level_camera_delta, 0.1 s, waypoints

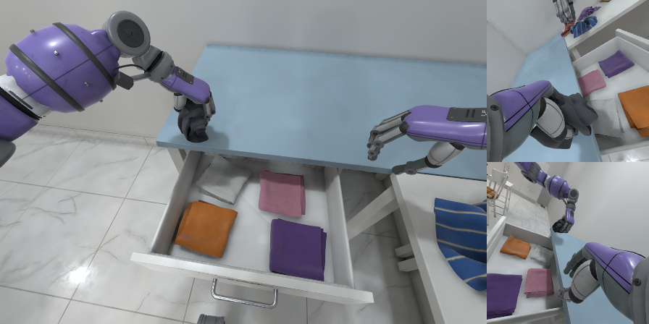R 256 295 215, -14 98 11, -77 -18 62, 30, tips 15 24 124, 21 69 125, 4 70 125, -12 70 121. L -118 369 393, -6 100 1, -100 -6 -7, 20, tips 16 -24 125, 21 -60 126, 4 -58 125, -13 -53 122. Base. Head 9 54. Camera 1267, 0 81 58, 100 0 0

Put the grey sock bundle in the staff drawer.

R499500500500500500501t500500500i500500500m499500500r499499501 L518500461499503509486t500495499i500501499m500501499r501500499 B501500500
